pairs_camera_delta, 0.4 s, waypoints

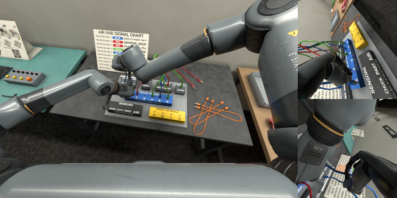R -123 -156 619, 18 1 98, -94 -28 18, 0, tips 17 36 108, 24 51 109, 6 45 63, -14 42 56. L -129 -20 682, -20 18 96, -97 13 -23, 0, tips 16 -38 124, 24 -49 124, 6 -51 125, -13 -48 121. Base. Head 0 57. Camera 715, 0 -54 -84

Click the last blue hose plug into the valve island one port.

R: position x=+0 y=+0 z=+0 grip=+1 thumb thumb_x=+1 thumb_y=+7 thumb_z=-4 index index_x=+0 index_y=-6 index_z=-4 middle middle_x=+0 middle_y=+0 middle_z=+0 ring ring_x=+0 ring_y=+0 ring_z=+0 | L: thumb thumb_x=+4 thumb_y=-25 thumb_z=-9 index index_x=-1 index_y=+13 index_z=-5 middle middle_x=+0 middle_y=+9 middle_z=-4 ring ring_x=+0 ring_y=+0 ring_z=+0 | base forward=+0 left=+0 turn_left=+0.0
